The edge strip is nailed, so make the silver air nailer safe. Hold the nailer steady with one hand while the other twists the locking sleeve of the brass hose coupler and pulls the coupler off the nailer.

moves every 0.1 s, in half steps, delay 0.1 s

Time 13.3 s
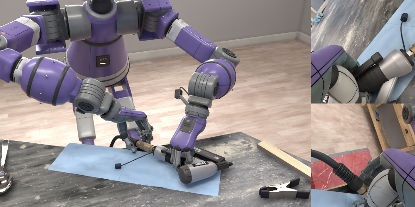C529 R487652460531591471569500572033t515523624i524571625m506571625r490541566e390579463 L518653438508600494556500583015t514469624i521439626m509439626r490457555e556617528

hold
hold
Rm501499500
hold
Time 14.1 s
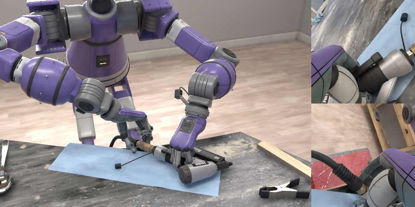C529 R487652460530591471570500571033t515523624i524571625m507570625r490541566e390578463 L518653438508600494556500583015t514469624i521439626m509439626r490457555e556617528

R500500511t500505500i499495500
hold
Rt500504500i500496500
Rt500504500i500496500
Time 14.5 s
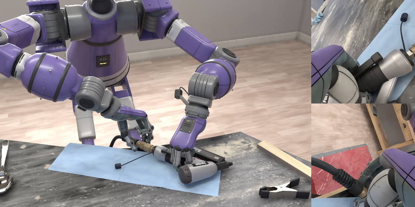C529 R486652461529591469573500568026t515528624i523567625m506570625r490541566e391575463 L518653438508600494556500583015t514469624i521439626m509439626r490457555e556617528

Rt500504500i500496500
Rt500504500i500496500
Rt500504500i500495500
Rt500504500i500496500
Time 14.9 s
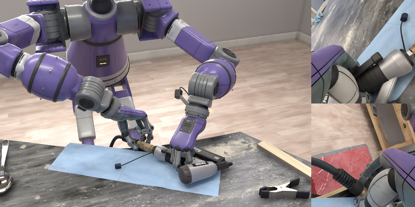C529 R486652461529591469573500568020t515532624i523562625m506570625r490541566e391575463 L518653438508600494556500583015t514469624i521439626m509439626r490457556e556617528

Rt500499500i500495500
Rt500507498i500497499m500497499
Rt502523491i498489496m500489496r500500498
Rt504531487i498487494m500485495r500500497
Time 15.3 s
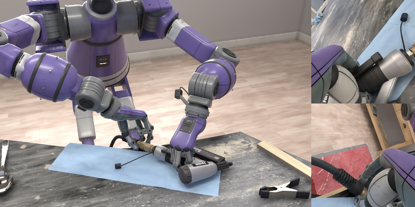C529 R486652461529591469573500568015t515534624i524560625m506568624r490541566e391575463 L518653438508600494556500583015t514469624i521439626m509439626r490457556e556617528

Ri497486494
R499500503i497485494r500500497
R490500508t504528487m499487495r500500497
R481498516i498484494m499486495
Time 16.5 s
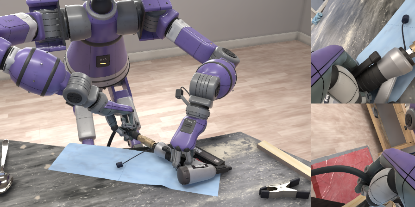C529 R476653469529591469573500568000t514553618i523548622m506557622r490543556e383570466 L518653439506600496556500583013t514468624i521440626m509439626r490457556e556617528

Rt502503500i499498500m500498500
Ri499497499
R500496500t503504499m500497499
Rt503505498i498495498
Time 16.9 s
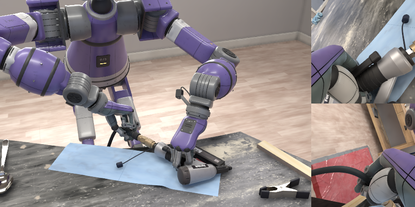C529 R476652469529591469573500568000t514553619i523549623m505558623r490543555e383570466 L518653438506600496556500583013t514468624i521440626m509439626r490457556e556617528

Rr500500501
hold
hold
hold
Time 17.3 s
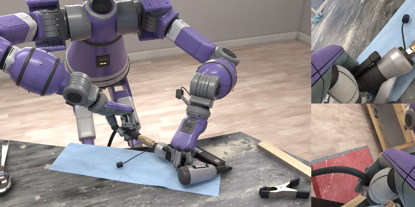C529 R476652469529591469573500568000t514553619i523549623m505558623r490543556e383570466 L518653438506600496556500583013t514468624i521440626m509439626r490457556e556617528

Rt503503499i499496499
Rt502491502i500505501m501503500r500498503
Rt501476505i501515502m501511502r500499505
Rt501468505i501521502m501515502r500497507
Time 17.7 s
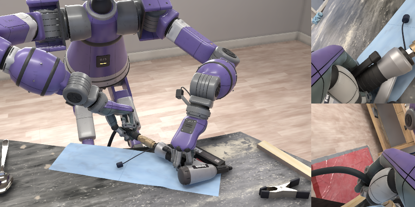C529 R476652469529591469573500568000t513548620i523552624m506561623r490542558e383570466 L518653438506600496556500583013t514468624i521439626m509439626r490457556e556617528

Ri501521501r500499506
Rt501485501i500513500r500499505
Rt500495500i500505500
hold
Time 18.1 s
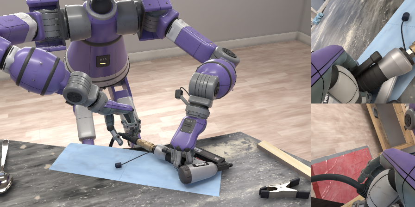C529 R476652469529591469573500568038t515521624i524573625m506573625r490541565e383570466 L518653438508600494556500583013t515468624i521439626m509440626r490457556e556617528

hold
hold
hold
hold
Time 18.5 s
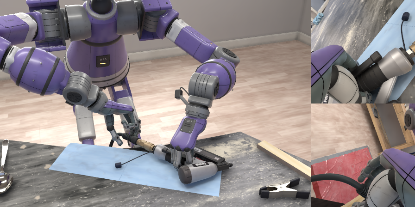C529 R476652469529591469573500568038t515520624i524573625m506573625r490541565e383570466 L518653438508599494556500583013t515468624i521439626m509440626r490457556e556617528

hold
hold
R500502500
hold
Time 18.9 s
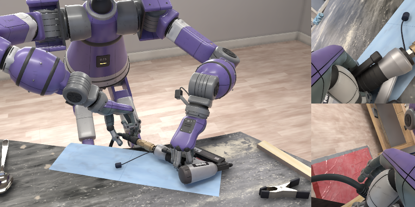C529 R476652469529591469573500568038t515520624i524573625m506573625r490541565e383570466 L518653438508599494556500583013t515468624i521439626m509440626r490457556e556617528

hold
hold
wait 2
R507498495501500502500
R515496488504502505500
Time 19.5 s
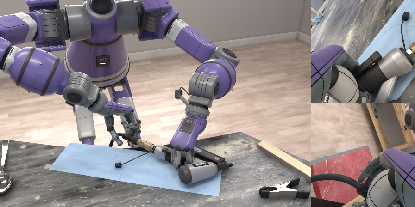C529 R476652469529591469573500568038t515520624i524573625m506573625r490541565e383570466 L518653438508599494556500583013t515468624i521439626m509440626r490457556e556617528

R527496481507502506500
R534494478509500507500
R537492475510500509500
R537492475510500509500
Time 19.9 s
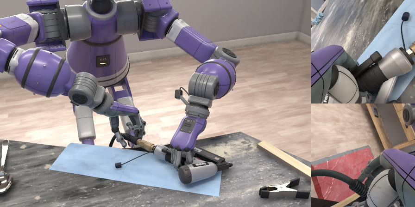C529 R482651466524594474574500568038t515520624i524573625m506573625r490541565e389573463 L518653438508599494556500583013t515468624i521439626m509440626r490457556e556617528

R531494479507500506500
R522496485506500504500
R512498493
hold
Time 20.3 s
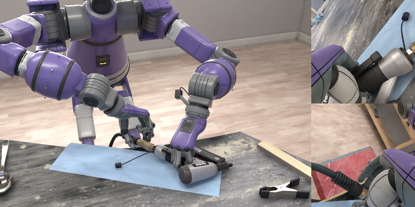C529 R487650462520596479574499568038t515520624i524573625m506573625r490541565e395576462 L518653438508599494556500583013t515468624i521439626m509440626r490457556e556617528

hold
hold
Rt500505500i500495500m500495500
hold
Ri500495500
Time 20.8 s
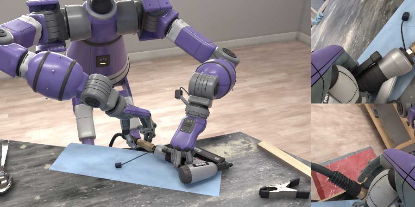C529 R487650462520596479574499568034t515522624i524571625m506571625r490541565e395575462 L518653438508599494556500583013t515468624i521439626m509440626r490457556e556617528

Rt500503500i500495500m500495500
Rt500503500i500495500m500495500
Rt500503500i500495500m500495500
Rt500503500i500495500m500495500
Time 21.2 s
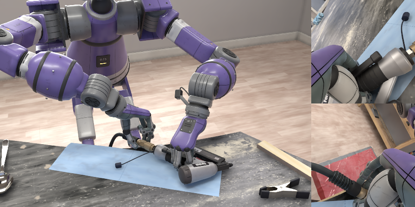C529 R487650462520596479574499568024t515526624i524565625m506565625r490541565e395575462 L518653438508599494556500583013t515468624i521439626m509440626r490457556e556617528

Rt500503500i500495500m500495500
Rt500504500i500494500m500500499
Rt500499500i500494500m500501500
Ri500494500
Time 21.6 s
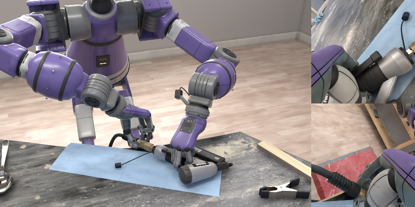C529 R487650462520596479574499568018t515528624i524559626m507564625r490541565e395575462 L518653438508599494556500583013t515468624i521439626m509440626r490457555e556617528

Rt501508499i499496499m500496499
Rt503526492i497490495m499489495r500500498
Rt505540482i496484491m499482491r500500497
R495500504t505541479i496480490m499481490
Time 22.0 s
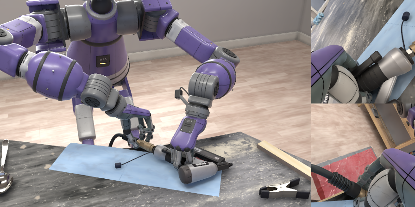C529 R487650462520596479574499568015t515530624i524557626m506562625r490541565e395575462 L518653438508599494556500583013t515468624i521439626m509440626r490457555e556617528

R487500510t506540479i496479490m499480490r500500497
R473500519i497478490r500500497
R458502531m497481491
R451504540r500501497
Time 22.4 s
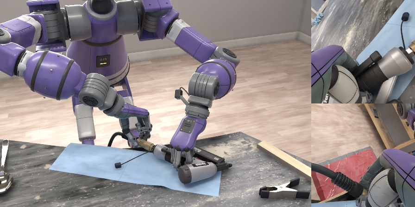C529 R485650463521595478574499567012t510532623i521557625m510561624r490541561e391574463 L517653439507600494556501583013t516468624i521439626m509440626r490457555e556617528

R452504542
R472496522
Rt509538480r500501497
hold
